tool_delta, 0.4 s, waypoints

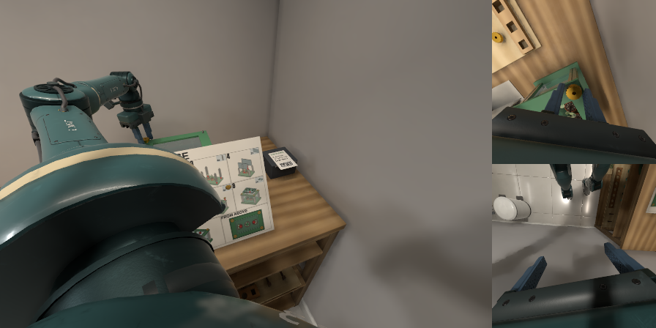R 315 159 -4, 0 100 0, -61 0 80, 110. L -388 373 625, 0 100 1, 31 0 95, 36. Base. Head 53 38. Camera 542, 0 62 78, 100 0 0

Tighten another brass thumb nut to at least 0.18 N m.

R500500500 L501500500500500397500 B500500500
